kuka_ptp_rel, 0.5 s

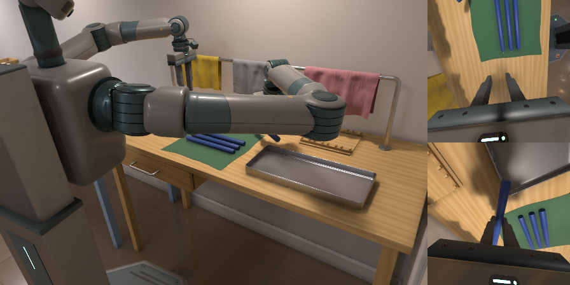R joints 75 66 -75 109 87 -74 -7, 602 -354 872, 22 26 -94, -75 66 0, 20. L joints 100 15 -90 87 -81 93 -26, 625 8 980, 0 0 -100, -99 13 0, 40. Torso joints 631. Base. Camera -428 -751 1419, 75 46 -48, 48 -87 -8

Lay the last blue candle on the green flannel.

R: PTP_REL {A1 1.00, A2 -9.50, A3 -1.36, A4 -1.02, A5 2.14, A6 -1.71, A7 -10.46}
R: GRIP(15.1)
L: PTP_REL {A1 0.14, A2 -0.03, A3 0.07, A4 -0.03, A5 0.11, A6 0.11, A7 0.02}
SET_torso({t1 -1.6})
